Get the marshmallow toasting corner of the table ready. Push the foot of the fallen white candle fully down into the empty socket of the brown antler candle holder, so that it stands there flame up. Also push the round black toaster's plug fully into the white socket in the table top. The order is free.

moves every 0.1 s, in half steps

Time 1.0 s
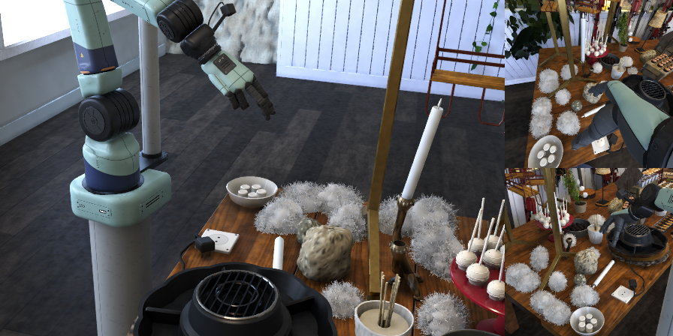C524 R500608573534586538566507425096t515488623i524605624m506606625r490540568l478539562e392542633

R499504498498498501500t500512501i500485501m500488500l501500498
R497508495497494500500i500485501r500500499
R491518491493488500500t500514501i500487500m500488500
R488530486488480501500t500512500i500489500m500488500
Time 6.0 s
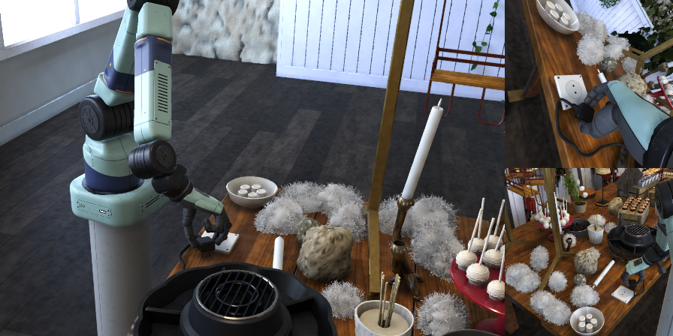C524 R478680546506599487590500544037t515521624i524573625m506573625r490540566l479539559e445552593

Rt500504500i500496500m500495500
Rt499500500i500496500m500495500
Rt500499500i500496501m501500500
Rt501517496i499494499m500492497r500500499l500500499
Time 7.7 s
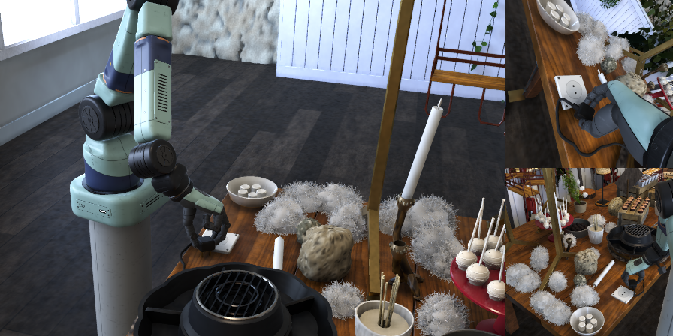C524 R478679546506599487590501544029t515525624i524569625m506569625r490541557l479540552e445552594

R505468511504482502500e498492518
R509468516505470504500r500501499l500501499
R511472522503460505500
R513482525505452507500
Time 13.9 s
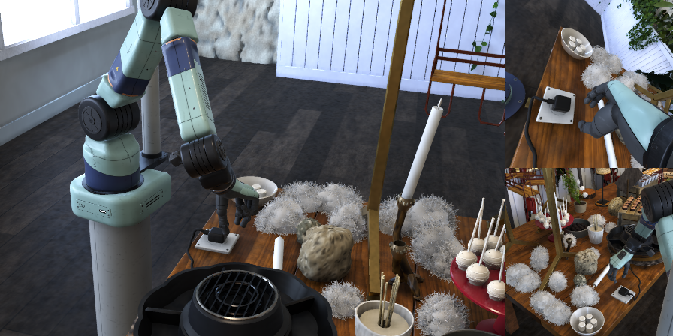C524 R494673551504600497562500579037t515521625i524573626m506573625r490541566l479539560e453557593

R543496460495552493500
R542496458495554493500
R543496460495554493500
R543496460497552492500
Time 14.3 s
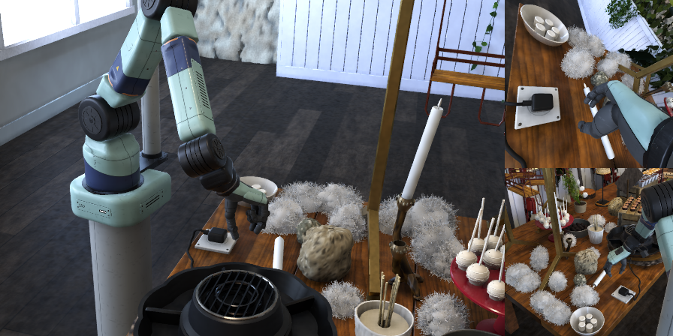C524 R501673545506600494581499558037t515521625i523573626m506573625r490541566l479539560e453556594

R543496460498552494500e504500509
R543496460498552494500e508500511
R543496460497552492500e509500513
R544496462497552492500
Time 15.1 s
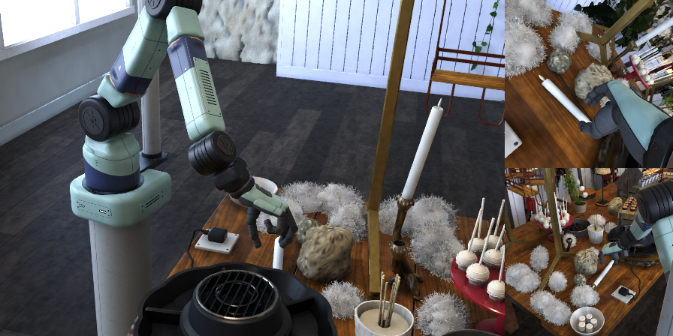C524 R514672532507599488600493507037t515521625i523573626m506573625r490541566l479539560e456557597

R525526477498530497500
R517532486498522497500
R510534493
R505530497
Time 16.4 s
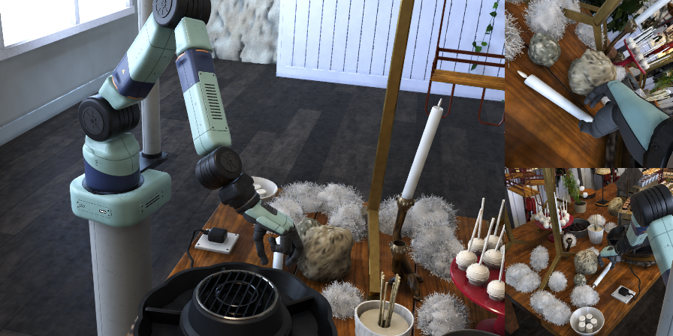C524 R517680528507599485599492492034t515522625i523571626m506572625r490541566l479539560e460561594

R496534491m500499500
R497534495
R499526498
R500518500
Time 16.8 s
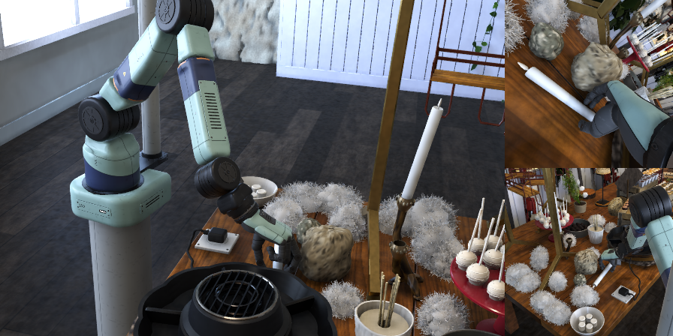C524 R517685527507599485599492492034t515523625i523571626m506571625r490541566l479539560e462563591

hold
hold
hold
Rt500506500i500494500m500495500
hold
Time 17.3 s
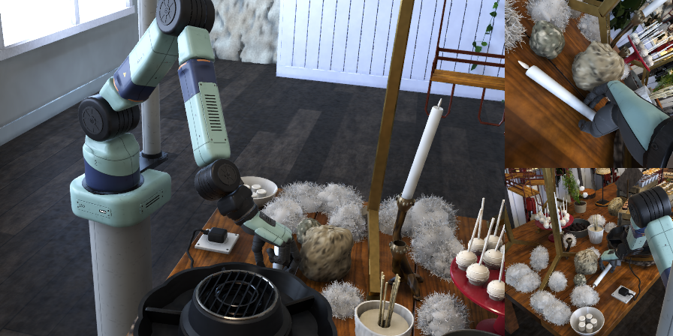C524 R517686527507599485599492492029t515525625i524568626m506569625r490541566l479539560e463564590

Rt500506500i500494500m500495500
Rt500506500i500493500m500495500
Rt500505500i500494500m500495500
Rt500503500m500495500
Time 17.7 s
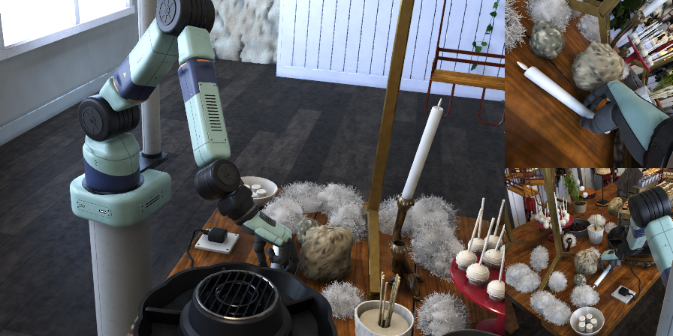C524 R517686527507599485599492492019t515529625i524563626m506563626r490541566l479539560e463564590

Rt500501499i500499499m500495500
Rt500506498i500495498m500499499
Rt500511497i499493498m500498498r500500498l500500498
Rt501513497m500498498r500500497l501500497
Rm500497498
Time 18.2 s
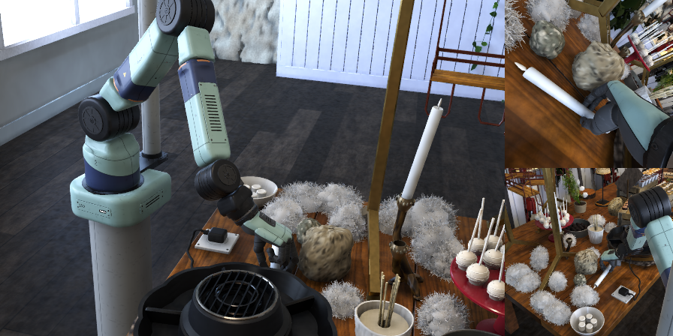C524 R517686527507599485599492492017t515530625i524562626m506563625r490541564l479539558e463564590

Ri499493498r500500497l501501497
Rm500496498r500500497
hold
Rm500496499r500500497l500500498
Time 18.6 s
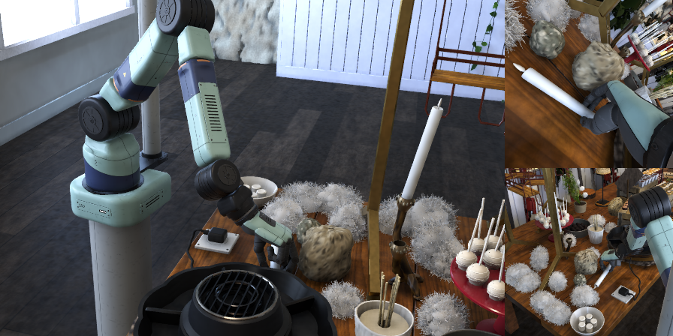C524 R517686527507599485599492492017t515530625i524562626m507563625r490541561l479540555e463564590

hold
hold
Rr500501497l500501498e490498490
R500502500e469492473
Re446488455
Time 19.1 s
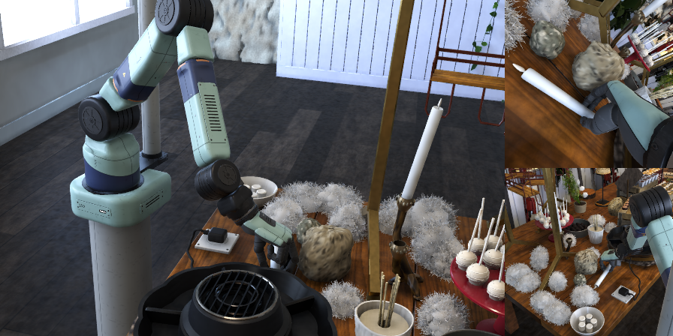C524 R517686527507599485599491492017t515531625i524562626m507563625r490541557l479541552e461563589

Rt502511497r499501499l500501499e432486442
Re427490439
Re425494438
Re425498438
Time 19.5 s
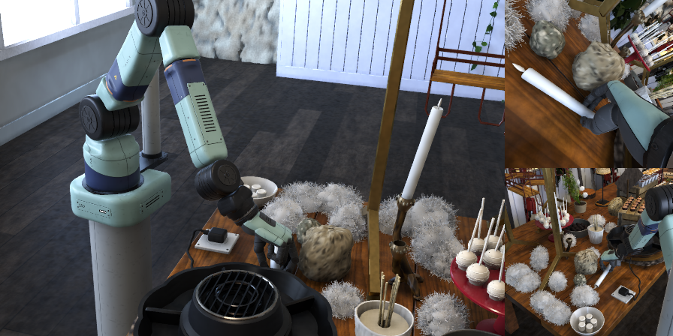C524 R517686527507599485599492492017t515531625i524562626m507563625r490542556l478542551e451561580

Re425504438
Re426508440
Re428512440
Rt503510497m499495498r500501499e431516444
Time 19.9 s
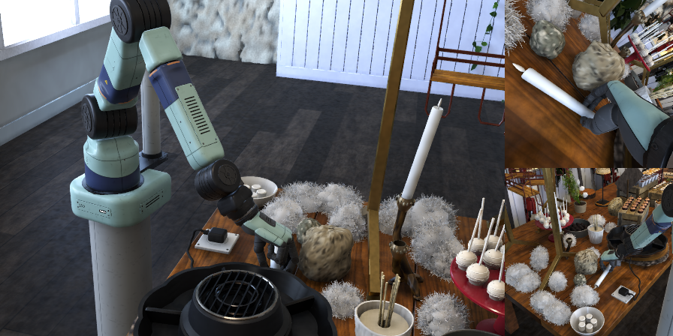C524 R517686527507599485599492492017t515531625i524562626m507563625r490542556l478542551e440562571

R500500500e435518446
Re440520449
Re447520456
Re455520464
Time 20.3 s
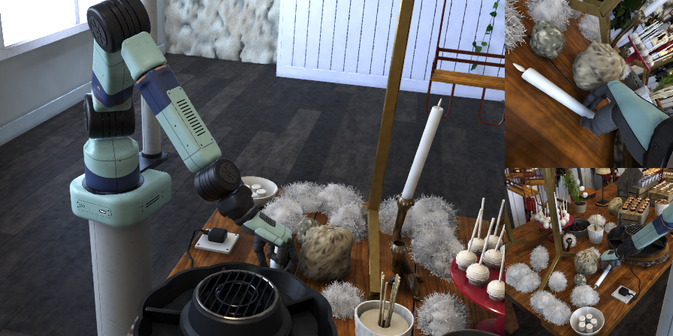C524 R517686527507599485599492492017t515530624i524562626m506562625r490543556l478542551e430565563

hold
Re467516474
hold
Re472516478
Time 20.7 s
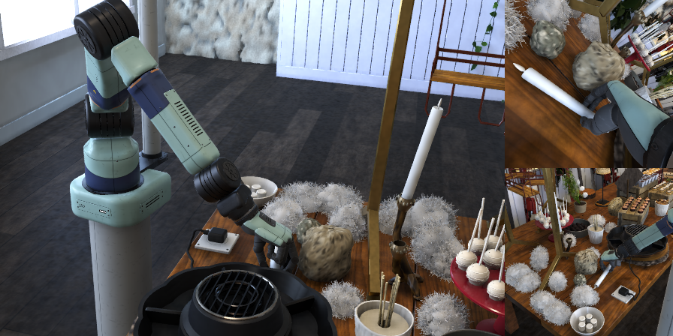C524 R517686527507599485599492492017t515530624i524562626m506562625r490543556l478542551e425567559

hold
hold
Re484510487
hold
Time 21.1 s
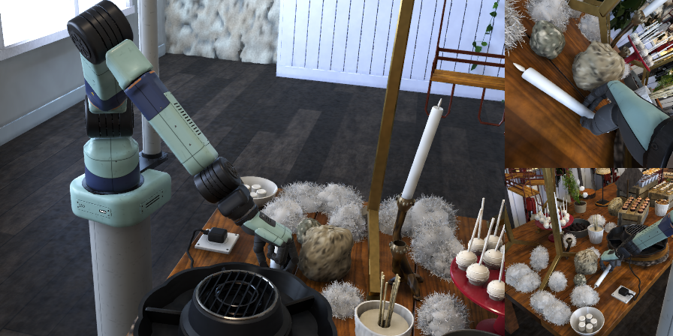C524 R517686527507599485599492492017t515530624i524562626m506562625r490543556l478542551e423569557

hold
Re486510488
hold
R497496500
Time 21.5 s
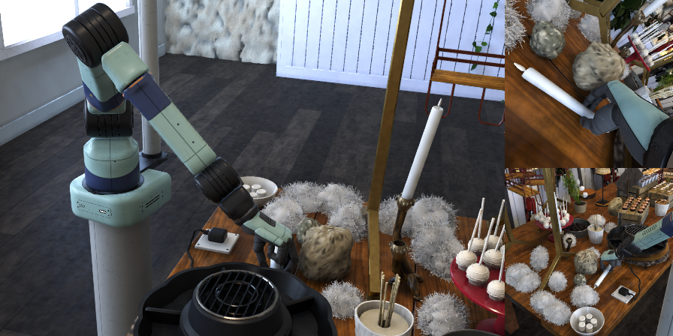C524 R517686527507599485599492492017t515530624i524562626m506562625r490543556l478542551e421570556

R493488500
R488474501502502499500
R483460500502502496500
R483444500507506493500
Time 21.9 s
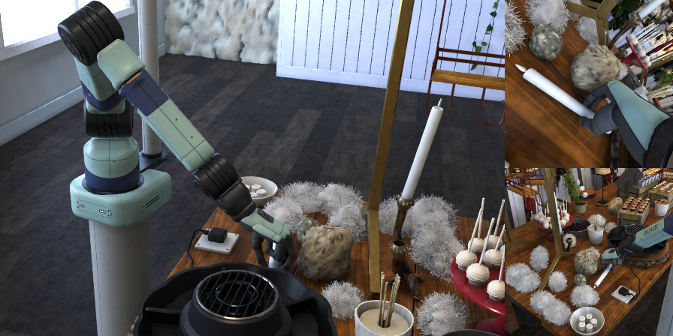C524 R515683527508599486599491492017t516530624i524562626m506562625r490543556l478542551e418568557

R484432499512510489500
R493422497517516483500
R501418494524520478500
R508416494528524473500
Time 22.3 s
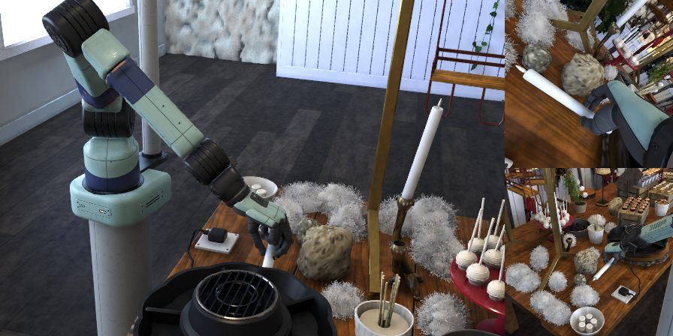C524 R514672527515599493597484484017t516530624i524562626m506562625r490543556l478542551e410565559

R511416492529526472500
R514416492531528471500
R516416491532528470500
R517416493531528468500
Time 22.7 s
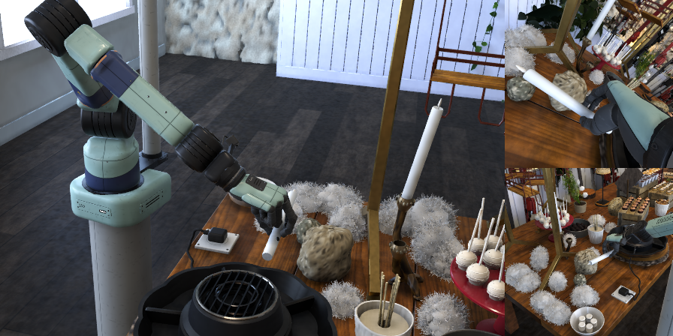C524 R517659527529596505591474467017t516530624i524562626m506562625r490543556l478542551e401566560

R517416493531528468500
R517418493531528468500
R519422492532528470500
R526430492532528470500
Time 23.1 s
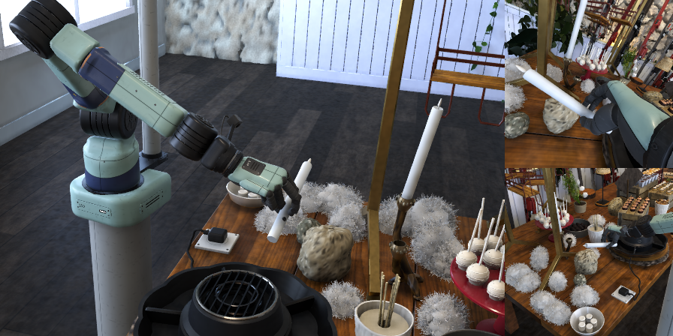C524 R520646526546588515580467449017t516530624i524562626m506562625r490543556l478542551e394567560

R534438489532528470500t501511498i498492498m500497499
R542448487531528468500
R551458486531528468500
R558466486531528468500
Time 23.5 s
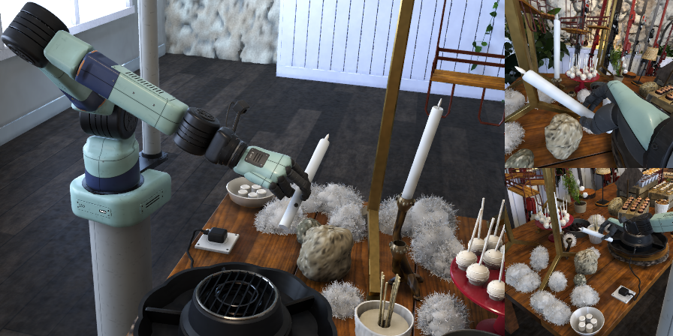C524 R526637525562576521565465432017t516530625i524562626m506562625r490543556l478542551e391572555

R563470485531528468500
R564472484532528470500
R563472482532530470500
R564472484532530470500
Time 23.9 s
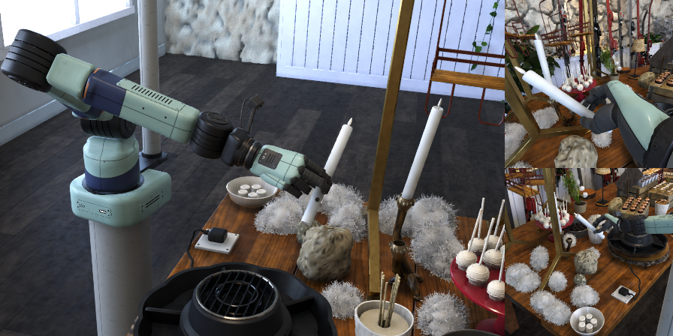C524 R537632522576561522549469418017t516530625i523562626m506562625r490543556l478542551e393583546

R564472484530530469500
R566472485530528469500
R566474485531528468500
R566478485532528470500
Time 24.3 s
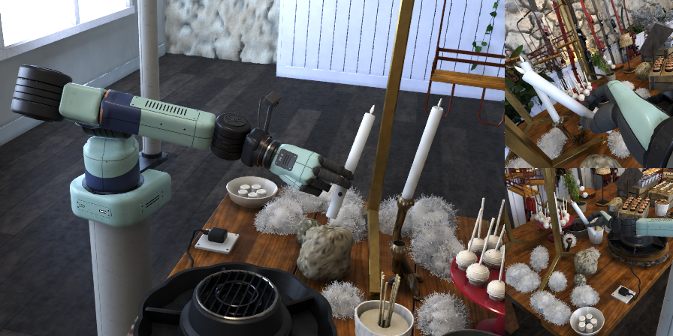C524 R547627520588544518531477408017t516530625i523562626m506562625r490543556l478542551e398598537

R567486484531528471500
R571500486529528472500e579610463
R576516486528526473500
R576530486526524474500t500511497
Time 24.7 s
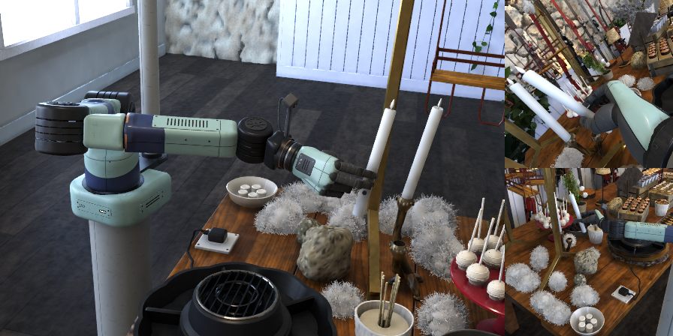C524 R558625517595528511514489402017t516530625i523562626m506562625r490543556l478542551e410613531

R573540485521520478500
R561542486517516483500
R549540490511510487500
R533530491507506493500
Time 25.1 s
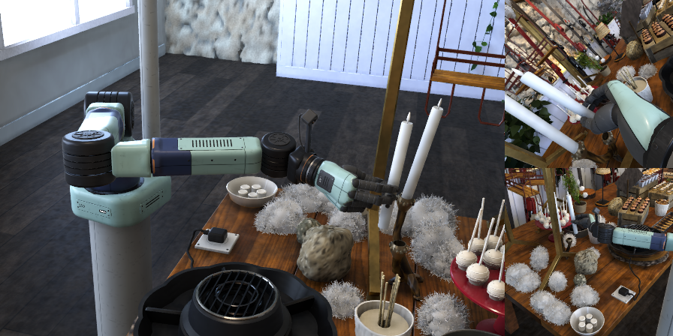C524 R569630515598517504505499400016t514530625i523561626m506562625r490543556l478542551e422627530

R523520494
R512512496
hold
hold
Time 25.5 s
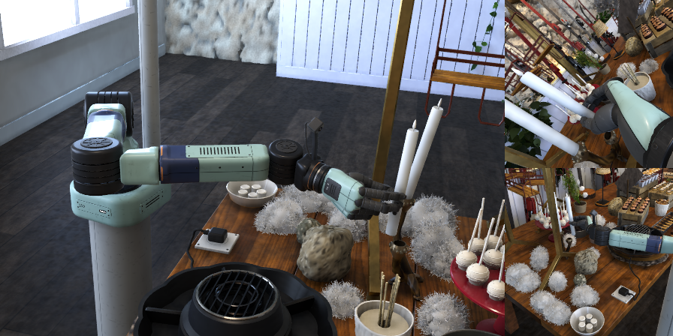C524 R572633514599516503503500400016t514530625i523561626m506562625r490543556l478542551e425630530

hold
Rt503511497
hold
hold
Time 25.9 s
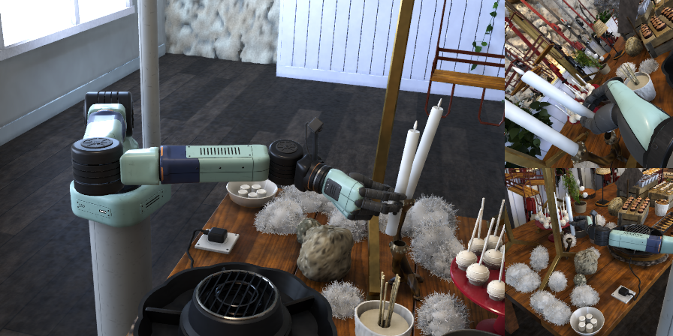C524 R572633514599516503503500400016t515531625i523562626m506562625r490543556l478542551e425630530

R502504503500500497500
R506510505504502495500e507528500
R510518510506502491500
R514524512507502490500
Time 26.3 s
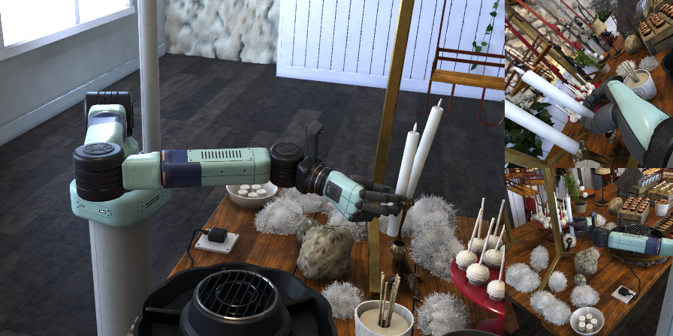C524 R572634515599513503503502400016t515531625i523562626m506562625r490543556l478542551e426633530

R515526511506502491500
R515524507505500494500
R513518501
R509512499
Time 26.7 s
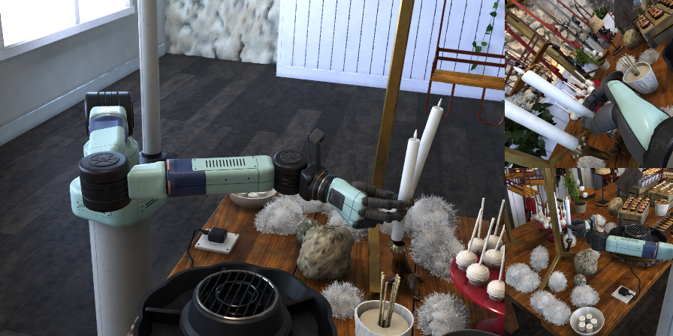C524 R575638516600509503502505400016t515531625i523562626m506562625r490543556l478542551e428638530

R507506500
hold
hold
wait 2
R503502498
